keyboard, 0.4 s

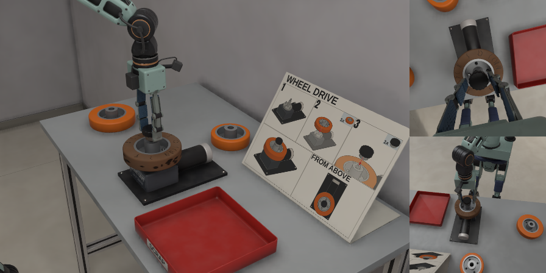R -143 606 1112, 1 100 0, 58 0 -82, 59. Base. Camera 779, 0 49 87, 100 0 0

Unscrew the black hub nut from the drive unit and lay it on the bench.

> x21
